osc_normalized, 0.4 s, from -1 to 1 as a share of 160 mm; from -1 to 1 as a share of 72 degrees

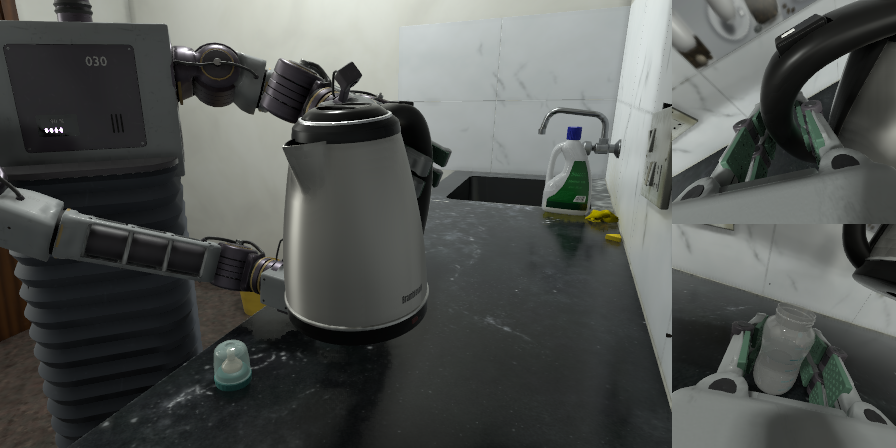R 488 405 57, 69 72 -12, 72 -69 -1, 52. L 602 456 284, 76 51 -40, 51 -85 -11, 32. Camera 1088 192 377, -91 29 -29, 31 95 -3

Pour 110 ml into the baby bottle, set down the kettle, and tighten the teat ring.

[-0.001, 0.000, -0.009, 0.000, 0.000, 0.000, 0.25, 0.258, -0.317, -0.038, -0.010, -0.005, 0.011, 0.60]
